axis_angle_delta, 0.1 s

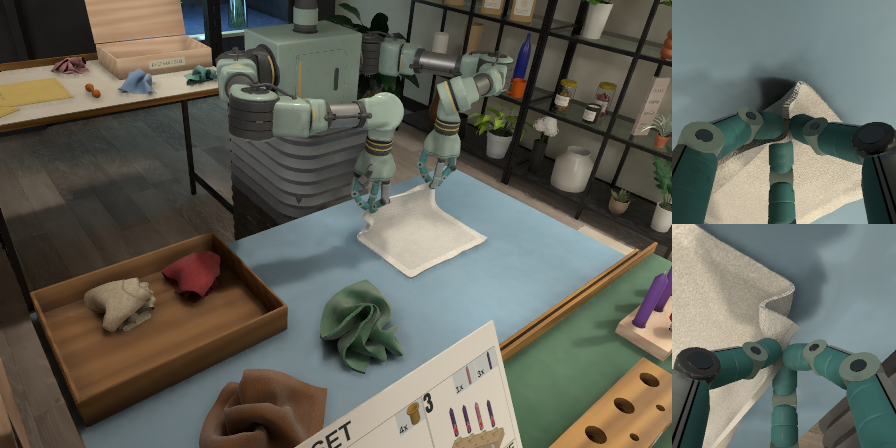R 440 -91 85, -6 0 -100, -100 -3 6, 1, tips 0 -11 145, 4 5 143, -7 4 143. L 440 130 84, -6 0 -100, 23 97 -1, 6, tips 0 12 144, 10 -2 144, -7 -7 144. Base. Camera 1205 -825 712, -65 54 -54, 61 79 6

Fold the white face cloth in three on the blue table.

right position: 1.5 0.0 -0.4; rotation: -0.03 1.00 0.00 3.9; gripper: 0.0; thumb: 0.0 1.3 -0.7; index: -1.2 -1.0 -1.0; middle: 1.3 -0.8 -0.9
left position: 1.5 0.1 -0.3; rotation: 0.02 1.00 0.00 4.3; gripper: 0.0; thumb: 0.0 -1.1 -0.6; index: -1.6 0.6 -0.9; middle: 1.3 1.0 -0.9
base: 0.0 0.0 0.0
